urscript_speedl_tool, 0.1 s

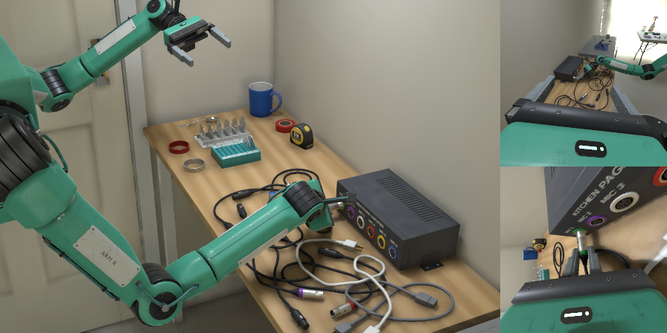R 172 879 1385, 34 56 76, 27 71 -65, 18. L -114 571 1647, 64 27 -72, -77 19 -61, 110. Camera 918, -1 48 88, 100 1 0

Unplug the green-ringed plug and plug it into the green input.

speedl(in_tool([0.011, 0.005, 0.020, 0.00, 0.00, 0.00]), a=5) # right
rq_move(255) # right
speedl(in_tool([0.000, 0.000, 0.000, 0.00, 0.00, 0.00]), a=5) # left
rq_move(0) # left
